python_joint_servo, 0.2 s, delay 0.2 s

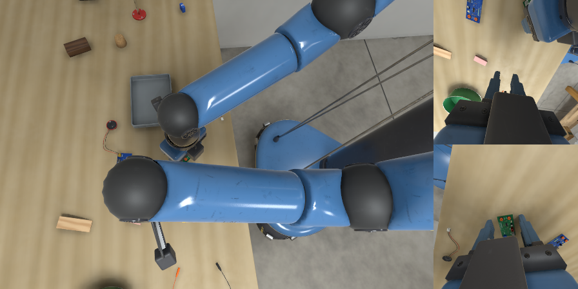R joints -34 38 43 0 -81 -107, 545 96 22, 0 0 -100, 63 78 0, 56. L joints 2 24 82 0 -107 -82, 577 235 113, 0 0 -100, -98 -18 0, 26. Torso joints 733. Camera 502 280 650, -5 -32 -95, -100 -4 7
right.servo_j([-0.589, 0.663, 0.746, 0.001, -1.408, -1.869])
right.gripper.move(0.056)
left.servo_j([0.039, 0.425, 1.435, 0.002, -1.864, -1.433])
left.gripper.move(0.026)
torso.move(0.733)

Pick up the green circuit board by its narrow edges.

right.servo_j([-0.589, 0.676, 0.691, 0.001, -1.366, -1.869])
